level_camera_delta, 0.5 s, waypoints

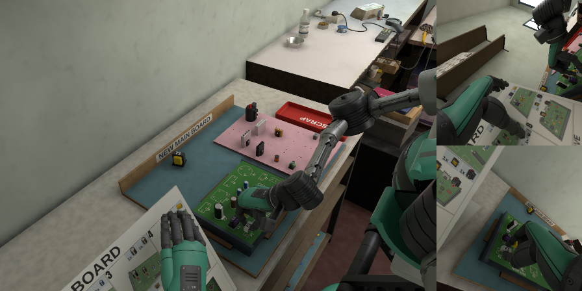R 53 689 532, -6 100 5, -78 -8 62, 0, tips 15 36 124, 16 56 125, 7 45 63, -10 42 56, -22 42 51. L -89 545 367, -39 59 71, -18 71 -68, 96, tips 15 12 123, 21 -106 124, 4 -106 125, -13 -107 122, -28 -104 102. Base. Camera 765, -2 63 78, 100 3 0

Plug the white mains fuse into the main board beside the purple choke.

R498508502500504498500t504517494i503484494m500500500r500500500l501500500 L499501500500501500500 B500500500
